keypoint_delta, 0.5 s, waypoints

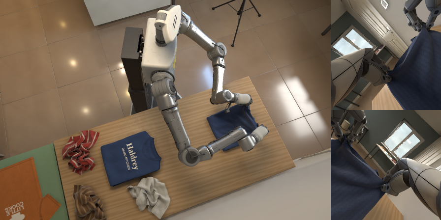R 609 1503 378, 39 91 13, 69 -39 61, 0, tips 17 39 135, 27 53 135, 7 56 137, -11 51 131. L 540 1506 568, 39 91 13, -92 39 4, 2, tips 16 -37 135, 27 -54 136, 6 -58 137, -11 -52 132. Base. Camera 2459, 0 94 33, 100 0 0

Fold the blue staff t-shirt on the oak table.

R467462489531487510529482509t503524491i495487495m499491495r500500500 L473461491532485510521485509t503475491i495514494m499509495r500501500 B500500500
